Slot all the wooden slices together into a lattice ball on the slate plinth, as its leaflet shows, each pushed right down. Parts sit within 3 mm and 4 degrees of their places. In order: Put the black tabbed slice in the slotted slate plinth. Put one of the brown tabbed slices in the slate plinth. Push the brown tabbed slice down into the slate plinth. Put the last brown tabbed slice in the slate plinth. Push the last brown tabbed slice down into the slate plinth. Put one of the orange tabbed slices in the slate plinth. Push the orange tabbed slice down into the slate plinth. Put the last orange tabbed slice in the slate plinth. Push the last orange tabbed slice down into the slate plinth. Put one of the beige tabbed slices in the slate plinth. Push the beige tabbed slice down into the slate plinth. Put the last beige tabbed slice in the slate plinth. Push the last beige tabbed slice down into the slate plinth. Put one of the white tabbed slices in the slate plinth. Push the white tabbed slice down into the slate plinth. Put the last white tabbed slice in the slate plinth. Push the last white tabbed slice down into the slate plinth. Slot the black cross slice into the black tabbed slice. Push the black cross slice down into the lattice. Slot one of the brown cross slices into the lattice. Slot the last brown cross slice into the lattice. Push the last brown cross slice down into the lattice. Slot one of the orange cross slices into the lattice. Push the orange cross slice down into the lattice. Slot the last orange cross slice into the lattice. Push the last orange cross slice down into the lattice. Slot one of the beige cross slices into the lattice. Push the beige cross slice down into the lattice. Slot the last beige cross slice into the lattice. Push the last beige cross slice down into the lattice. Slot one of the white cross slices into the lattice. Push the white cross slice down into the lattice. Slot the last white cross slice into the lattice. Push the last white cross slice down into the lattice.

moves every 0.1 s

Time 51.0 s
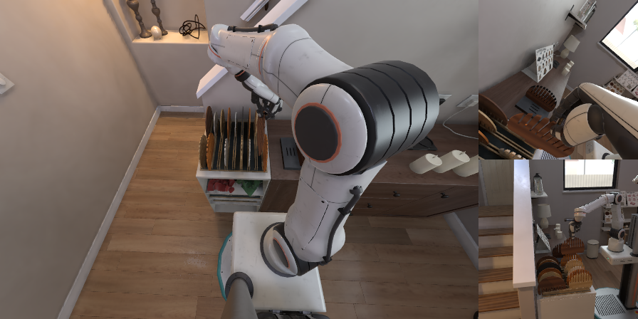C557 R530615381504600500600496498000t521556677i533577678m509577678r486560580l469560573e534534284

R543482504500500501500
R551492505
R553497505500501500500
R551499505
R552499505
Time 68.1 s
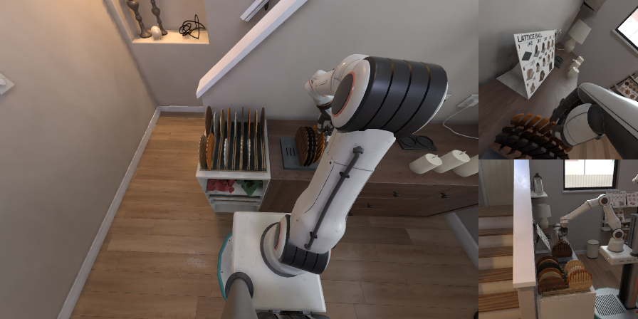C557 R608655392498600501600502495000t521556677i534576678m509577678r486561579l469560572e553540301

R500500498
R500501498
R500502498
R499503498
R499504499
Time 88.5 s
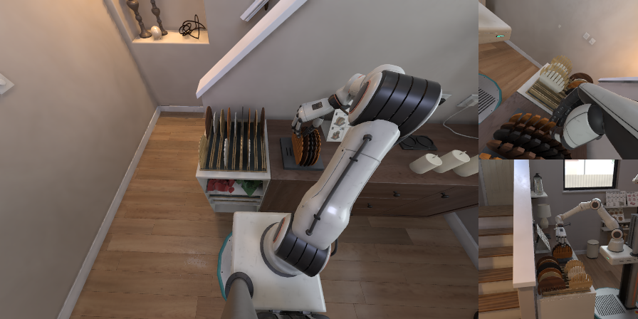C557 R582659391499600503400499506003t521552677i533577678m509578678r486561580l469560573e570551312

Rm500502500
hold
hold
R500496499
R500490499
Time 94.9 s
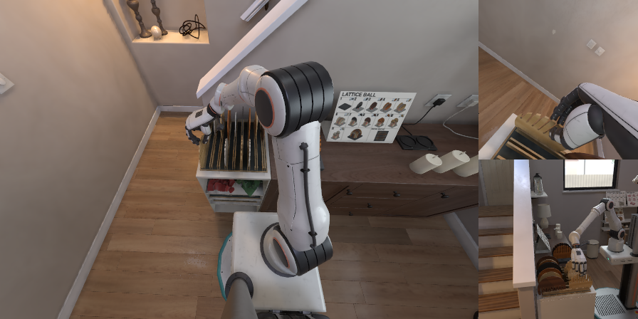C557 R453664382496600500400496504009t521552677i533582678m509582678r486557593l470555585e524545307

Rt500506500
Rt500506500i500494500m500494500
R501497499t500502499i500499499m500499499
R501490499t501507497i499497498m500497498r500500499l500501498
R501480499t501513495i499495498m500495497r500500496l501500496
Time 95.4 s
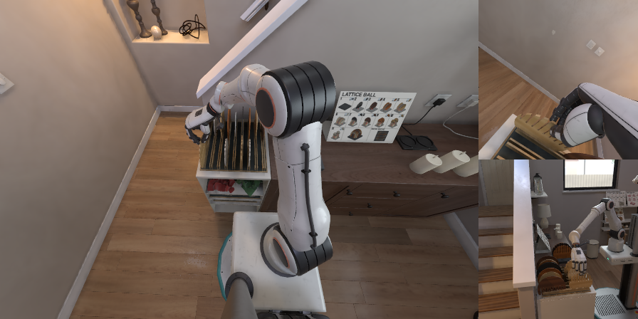C557 R453661382496600500400496504001t521555677i533578678m509578678r486557593l470556584e524545306

R501471499t501515495i499493498m500494497l501500496
R502465499r500500496l501501496
R504456499m499493497r500500496l501501496
R507450499r500500496
R519451500r500501496l500501497
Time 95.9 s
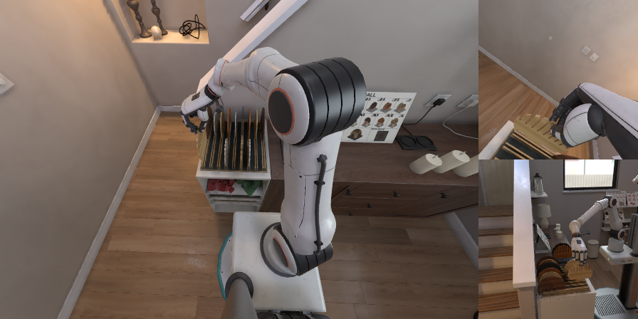C557 R455639382495600501400495504000t521556676i534577678m509578678r486557586l471556578e528540298

R533457502499500499500r500501496l500501497
R542465502
R547470503499500498500r499501496l500501497
R548474502
R549474503
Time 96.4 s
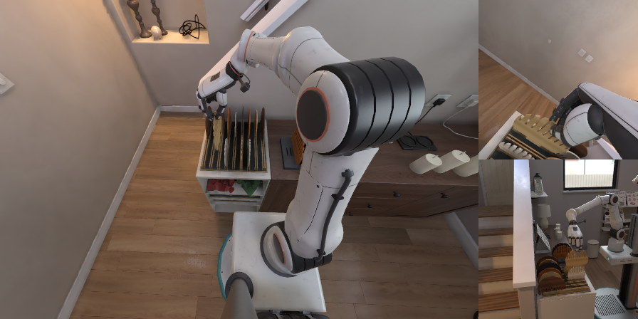C557 R478622384496600501400496504000t521556676i534577678m509578678r486558581l469558573e536536291

R551477503r500502499l500501499
R552482503499500498500
R553489502
R554493503499499498500r499502499
R555497503499499497500
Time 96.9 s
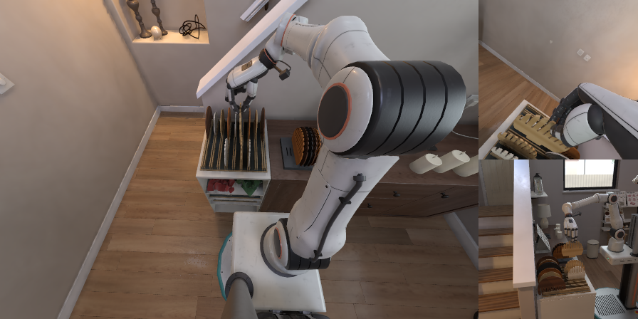C557 R506615386497600501400497503000t521556676i534577678m509578678r486561580l469559573e542535288

R556499503
R555500503
R556500503499500498500
R555501503
R556500503499500498500
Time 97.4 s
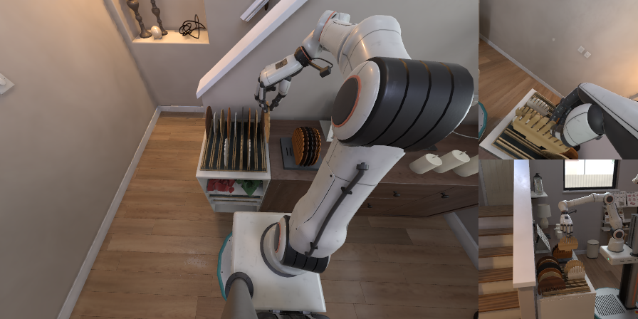C557 R533615388499600501400499503000t521556676i534577678m509578678r485561580l469559573e548536292

R555500503499500497500
R555500503
R556501503
R555501503499500498500
R554501502
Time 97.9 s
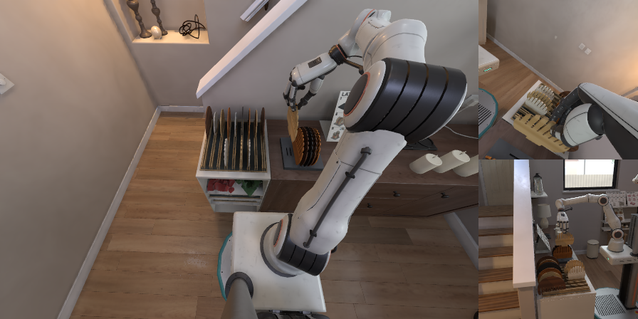C557 R565614391501600500400501503000t521556676i534577678m509578678r485561580l469559573e557540299

R551501502
R533501501500500498500
hold
hold
R499499499
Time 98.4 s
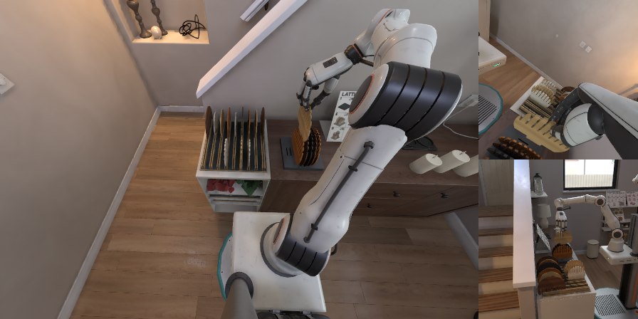C557 R577615391502600500400502503000t521556676i534577678m509578678r485561580l469559573e563544304

R500502499
R499517500499500500500
R497533500499501500500
R498542500
R499541499500501500500
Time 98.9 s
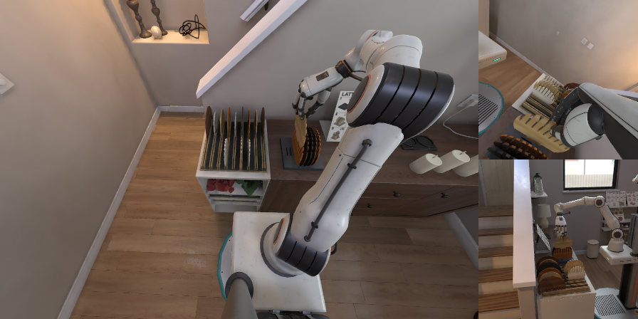C557 R576630392502600498400503504000t521556676i534577678m509578678r485561580l469559573e564545306

R501540499
R501541499
R501540499
R501536498
R501528498t502513496
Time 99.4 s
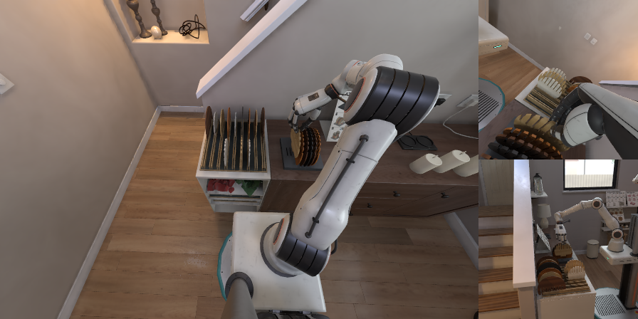C557 R576650392502600498400502505000t521556676i534577678m509578678r485561580l469559573e566549310

R500519499
R500513499
R500510498
R500506499
Ri498493497
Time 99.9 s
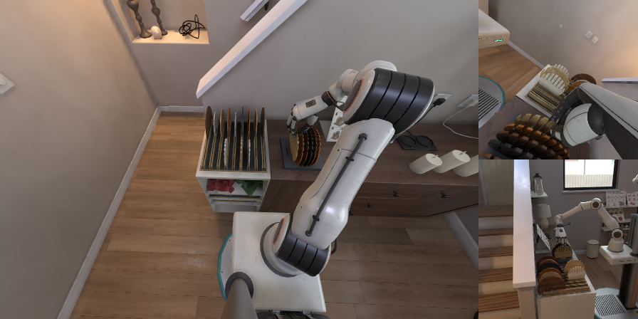C557 R576658392502600498400502505000t522556677i534577678m509578678r485561580l469559573e567551312

hold
hold
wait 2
R499498499
hold
R499499499
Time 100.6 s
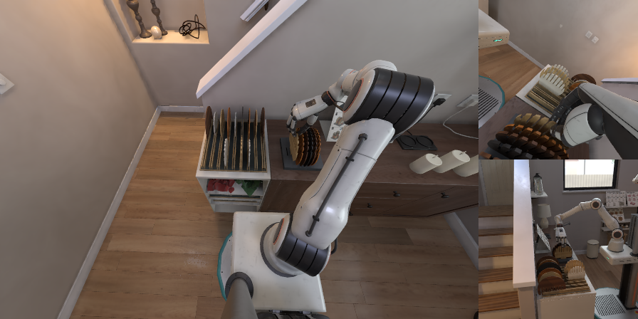C557 R576657392502600499400502505000t522556677i534577678m509577678r485561580l469559573e567550312

hold
hold
hold
R500500500
R500501500
R500501500
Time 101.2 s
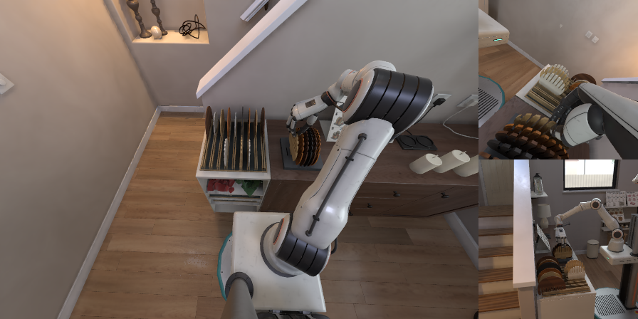C557 R576658392502600498400502505000t522556677i534577678m509577678r485561580l469559573e567551313

R500502500
R500503499
R499504499
R500503499
R500501499
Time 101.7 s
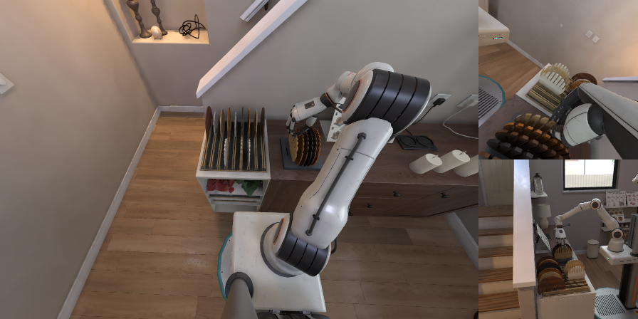C557 R576660392502600498400502505000t522556677i534577678m509577678r485561580l469559573e567551313

hold
hold
R500500498501500501500
R501502498
R502502498501500501500
R501502498501500501500
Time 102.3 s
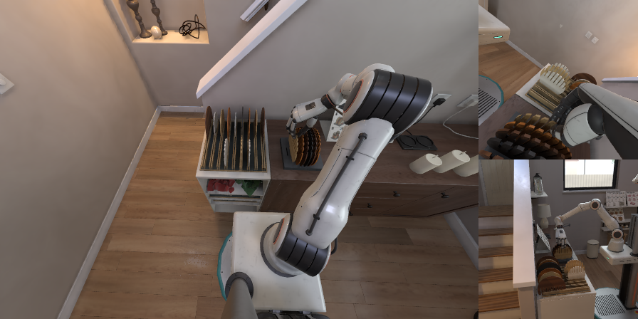C557 R577661392501600500400501505000t521556677i534577678m509577678r485561580l469559573e568552313

hold
R500499498
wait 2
Rt501510497i499495499m500495498
Rt500503499i500498499m500498499
Rt500499500i500501500m500501500
Rt500499500
Rt500498500i500502500m500502500
Rt500498500i500502500m500503500
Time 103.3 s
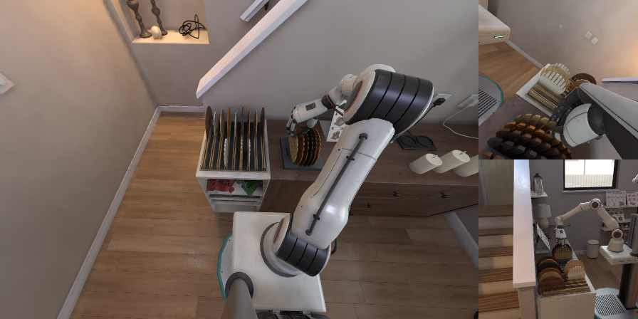C557 R577661392501600500400501505004t521554677i534579678m509579678r485561580l469559573e568551313

Rt500498500i500502500
hold
hold
R500494499
R500488499r501500500l499500500
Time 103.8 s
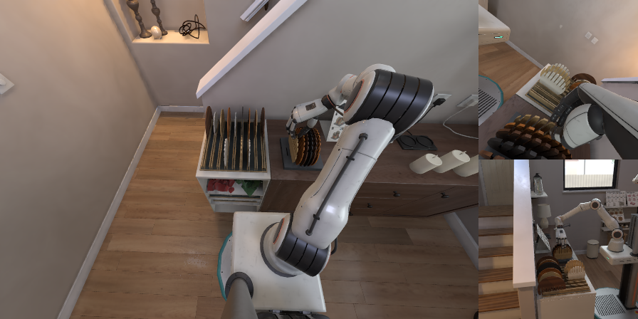C557 R577661392501600500400501505008t521552677i534581678m509582678r485561580l469559573e568551313

R499485499r501499502l500499502
R499487499500499501500r501496504l501497504
R498493499500499503500i500501500r500497509l502496505
R497501499500499504500r499499506l501500505
R497505499500499503500r499499504l501499504
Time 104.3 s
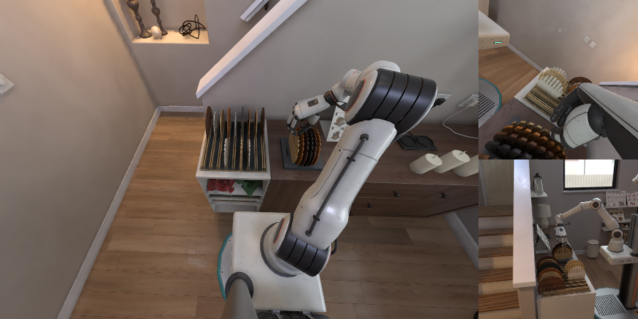C557 R576656392497600500400497503008t521552677i534581678m509582678r486558587l469556578e568551312

R499506499r500500503
R500505499r500500503l500500502
R500504499r500500503l500500503
Rt500499500r500500503
Rr500500503l501500503
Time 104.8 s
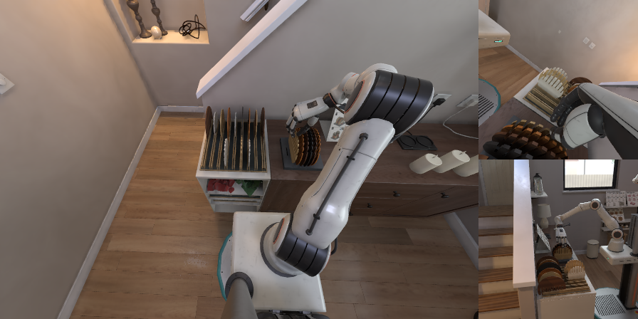C557 R576658392496600500400496503007t522553676i534581678m509582678r486557592l469556583e569552313

Rr500500502l501500502
Rt500497500
R499498498t500495500i500502500m500502500
R499482498500501500500t500494501
R498465499499502500500t500497501
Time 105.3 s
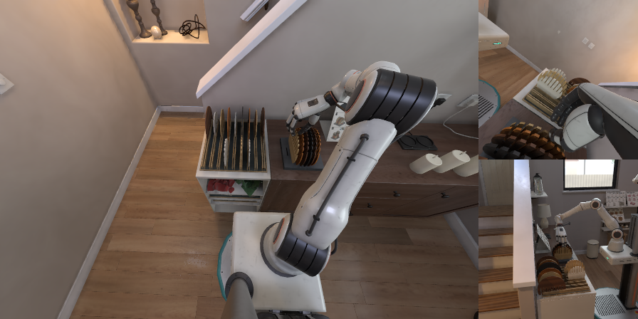C557 R575656391496600500400496504013t521549676i534583678m509583678r486557594l470556584e568551312

R494465498498508499500t499500500
R489476498497515498500t500502500
R487487498497518497500
R487493498497518497500
R487496498497518497500
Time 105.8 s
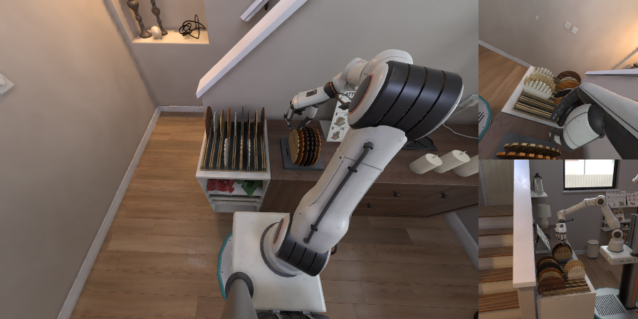C557 R570644391500600494406502533013t521549677i534583678m509584678r486557594l470556584e562543303

R488497498497518497500
R488497497497518497500
R487497497497518497500
R487498498498518497500
R488498498498518497500
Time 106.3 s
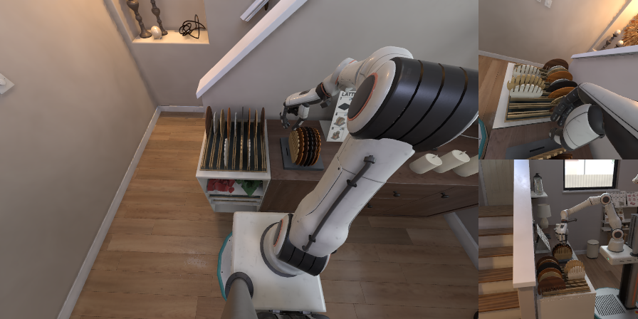C557 R563644390503599487423510563013t521549677i534583678m509584678r486557594l470556584e556538294

R488498497497518496500
R487498498497518496500
R487498498498517497500
R488498498498517497500
R488499497498518497500
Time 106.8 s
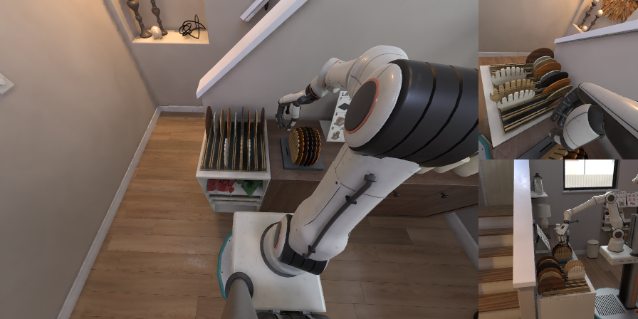C557 R557643389503598480450519584013t521549677i534583678m509584678r486557594l470556584e550535286

R487499498498518497500
R487499497499518497500
R488499497499518496500
R488499497499518496500
R487499498499519497500
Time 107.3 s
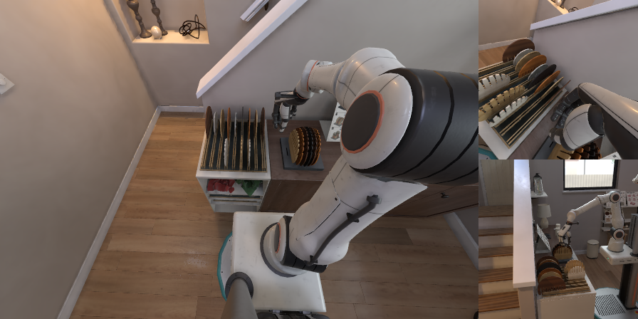C557 R551643388501597476480523595013t521549677i534583678m509584678r486557594l470556584e546533279

R487499498499518497500
R487500497499518497500
R488500497500518497500
R487500497500519497500
R487500497500518497500
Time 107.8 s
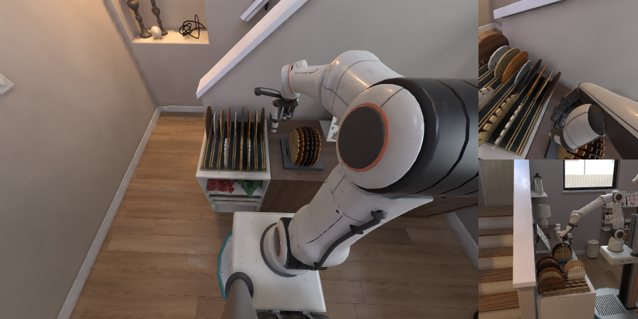C557 R542643387497597476519524595013t521549677i534583678m509584678r486557594l470556584e543532275

R487500497501518496500
R487501496501519496500
R487502496501518497500
R486502497501518497500
R486502497502519497500
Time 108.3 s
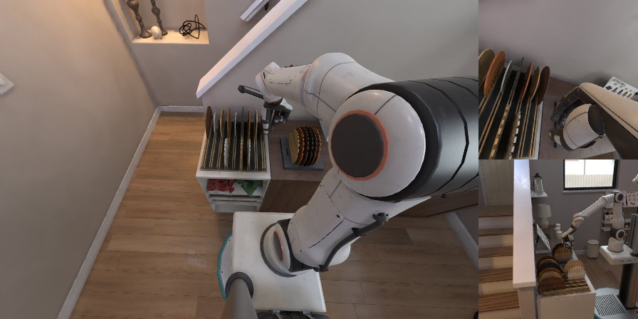C557 R535644385495598480553519583013t521549677i534583678m509584678r486557594l470556584e541532275

R486502496502518497500
R486502495502518496500
R486502496502518496500
R486503496503518497500
R486503496503518497500
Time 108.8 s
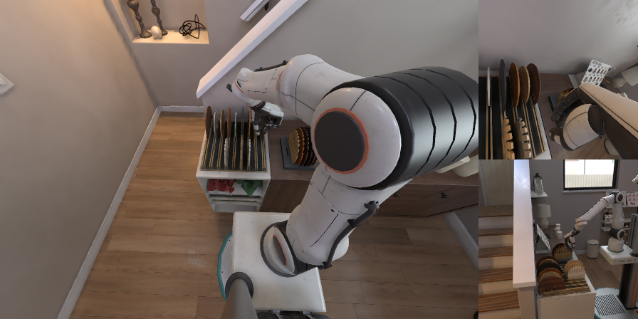C557 R527646384495599489579511560013t521549677i534583678m509584678r486557594l470556584e538533279

R485503496502518497500
R485503496502518497500
R485503496502518497500
R484504496502517497500
R483505496502517497500
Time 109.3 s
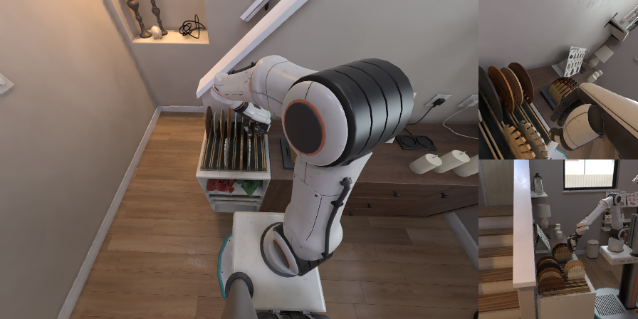C557 R519647383499600496595502530013t521549677i534583678m509584678r486557594l470556584e531535287

R481506496502518497500
R479507495502518497500
R475509494502518497500
R473511494502517497500
R483507496501510499500
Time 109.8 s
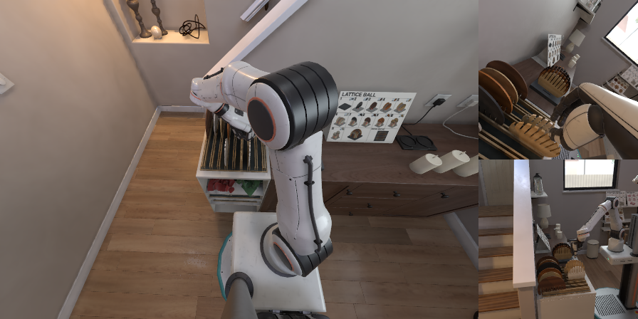C557 R507652380505600501600495497013t521549677i534583678m509584678r486557594l470556584e521541298

hold
hold
hold
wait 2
R501500499
R502500499
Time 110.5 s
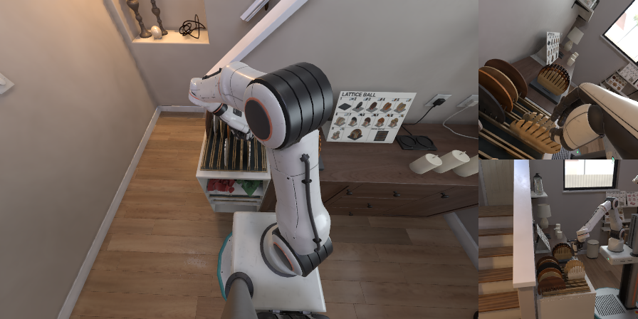C557 R506652380504600500600496497013t521549677i534583678m509584678r486557594l470556584e520542299

hold
hold
hold
R499506502500499500500
R498513504
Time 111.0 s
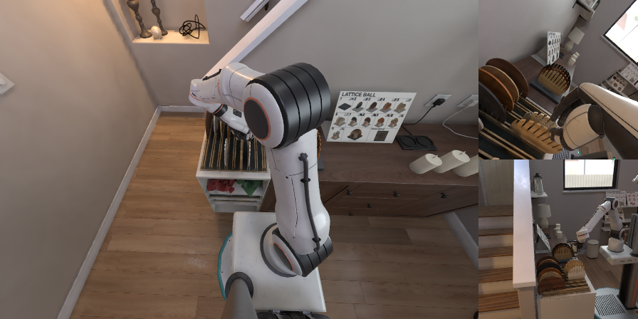C557 R506654381504600500600496497013t521549677i534583678m509584678r486557594l470556584e519543300

R499516503
R500516501
R501516499
R501515498
R501509498
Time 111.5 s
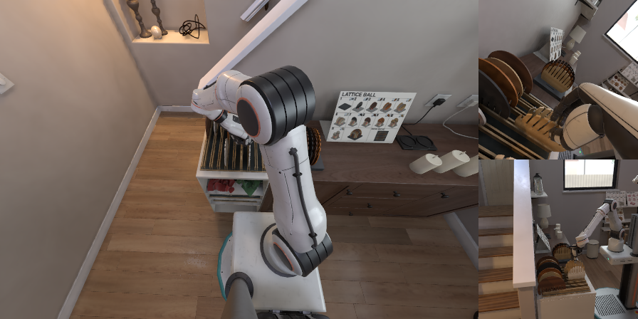C557 R505663381505600500600495497013t521549677i534583678m509584678r486557594l470556584e517546304

R501502499
hold
hold
Rt500504500i500497500m500497500
Rt500506500i500495500m500494500
Rt500506500i500495500
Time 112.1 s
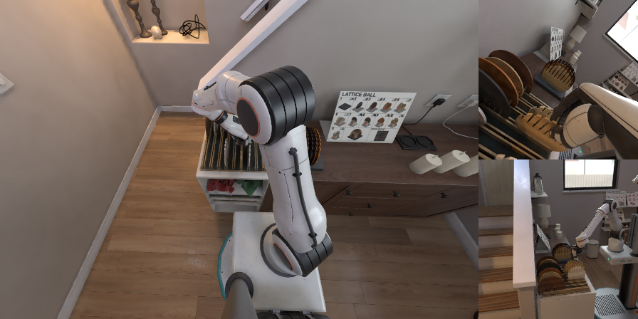C557 R505663381504600500600496497005t521554677i534580678m509580678r486557594l470556584e516546304

Rt500506500i500495500m500494500
R501497499t500501500i500495500m500499500
R501489499t500504499i499499500m500498499
R501480499t501509496i499497498m500496497r500500498l500500498
R501472499500499500500t501515495i498496498m500494497r500500496l501500496
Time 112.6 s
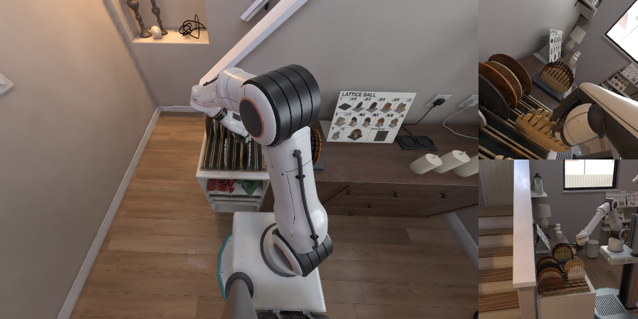C557 R505659381504600500600496498001t521555677i534578678m509578678r486557593l470556584e518545302

R501466499t501515495i499494498m499493497r500500496
R501457499i499493497r500500496l501501496
R501450499r500500496l501501496
R501447499i498493497m500494497r500500496
R502446499r500501496l500501497
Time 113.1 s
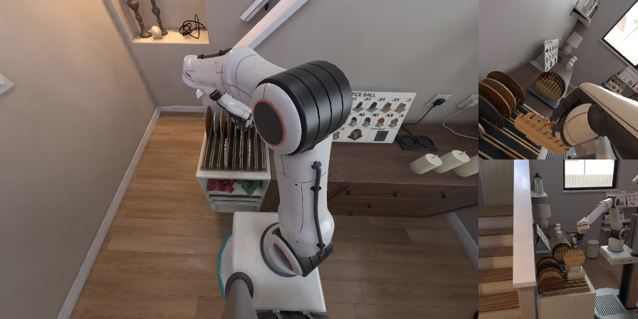C557 R505632382504600500600496498000t521556677i534578678m509577678r486557586l471557577e522540295

R508449500r500501496l500501497
R518454501
R534468501500500501500r499501496l500501497
R547484502
R555494503
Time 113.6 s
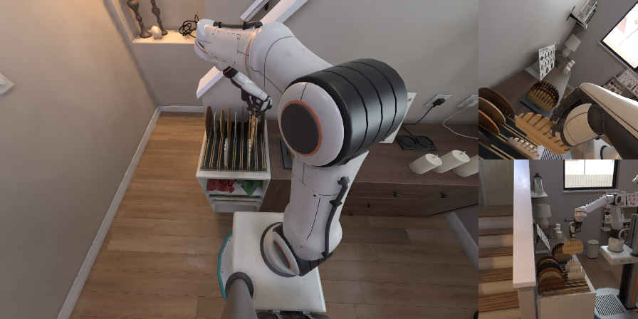C557 R521615383503600500600497499000t521556677i533578678m509577678r486558581l469558573e530535288

R555497503500501500500r500502499l500501499
R556499503500501500500
R555499503500501500500
R555499503r499502499
R556499503501500500500
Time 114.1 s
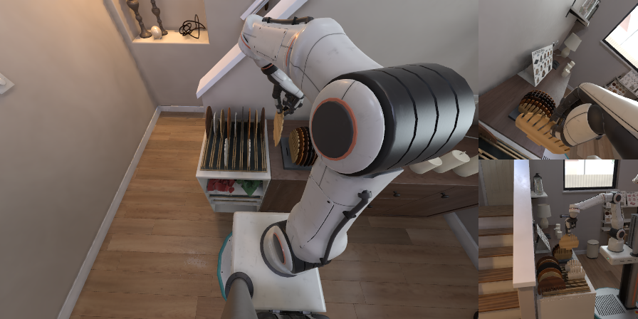C557 R551615385500600499600500498000t521556677i533578678m509577678r486561580l469559572e538533282

R556499502
R556499502
R556499503501501499500
R554499503500501500500
R555499503
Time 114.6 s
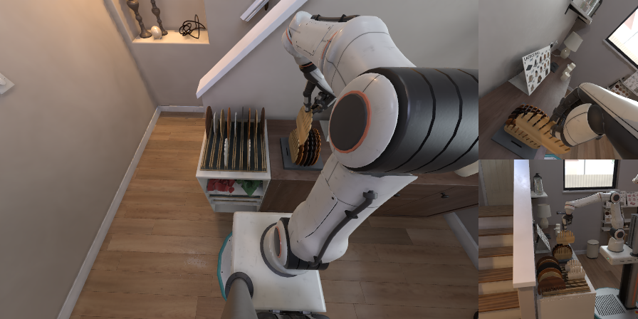C557 R580615387498600499600502497000t521556677i533578678m509577678r485561580l469559572e543533282

R556500503501500500500
R556500502
R556499502
R554499503501500499500
R551500503
